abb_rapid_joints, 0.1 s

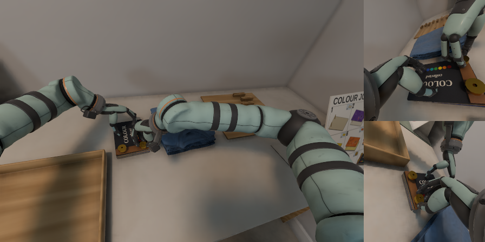R joints 84 61 -64 111 78 -70 61, 573 -104 35, 0 0 -100, 84 55 0, 9, tips 9 27 103, 28 51 104, 4 48 103. L joints 103 20 -82 33 -63 69 124, 660 -62 30, -30 -20 -93, -46 89 -4, 50, tips 16 -10 104, 18 -73 105, 5 -71 103. Torso joints 111. Base. Head -24 26. Camera 241 -40 454, 64 -37 -68, -39 -91 13
T_ROB_R: MoveAbsJ [83.7,60.9,-64.3,111.3,78.4,-69.8,61.1], vmax, fine, tool0;
T_ROB_R: g_MoveTo 9.2;
T_ROB_R: Set_thumb [9.2,27.4,103.3];
T_ROB_R: Set_index [27.6,50.5,104.4];
T_ROB_R: Set_middle [4.2,47.9,103.0];
T_ROB_L: MoveAbsJ [102.8,20.2,-82.2,33.0,-62.9,68.5,123.7], vmax, fine, tool0;
T_ROB_L: g_MoveTo 49.9;
T_ROB_L: Set_thumb [16.2,-9.8,103.9];
T_ROB_L: Set_index [17.6,-73.1,105.2];
T_ROB_L: Set_middle [5.3,-71.5,103.5];
Set_torso [110.8];
Set_base [0.0,0.0,0.0];
Set_head [-24.1,26.1];

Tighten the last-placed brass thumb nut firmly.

T_ROB_R: MoveAbsJ [84.8,59.7,-65.1,112.4,75.8,-74.8,72.1], vmax, fine, tool0;
T_ROB_R: g_MoveTo 0.0;
T_ROB_R: Set_thumb [20.3,53.4,91.8];
T_ROB_R: Set_index [17.1,32.4,96.2];
T_ROB_R: Set_middle [4.1,45.9,102.0];
T_ROB_L: MoveAbsJ [101.7,19.2,-82.4,31.8,-62.9,68.4,122.9], vmax, fine, tool0;
T_ROB_L: g_MoveTo 54.5;
T_ROB_L: Set_thumb [12.6,-6.5,104.9];
T_ROB_L: Set_index [17.5,-73.3,105.2];
T_ROB_L: Set_middle [3.9,-72.9,104.8];
Set_torso [109.7];
Set_base [0.0,0.1,0.0];
Set_head [-24.1,26.0];
